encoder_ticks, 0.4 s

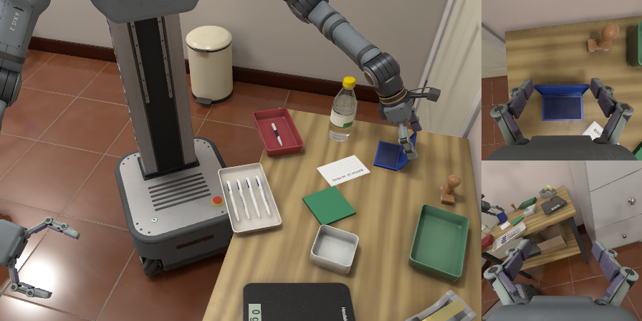R joints 14 34 56 112 -70 104, 570 -316 716, 56 78 -28, 68 -62 -40, 106. L joints -1 45 88 19 -65 -128, 505 554 688, 37 41 -83, 74 -67 0, 100. Torso joints 600. Camera 1108 -155 1435, -67 25 -70, 36 93 -1
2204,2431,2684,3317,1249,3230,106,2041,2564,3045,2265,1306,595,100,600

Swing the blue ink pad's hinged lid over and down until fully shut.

2204,2430,2685,3317,1249,3231,106,2070,2563,3013,2371,1234,535,99,600
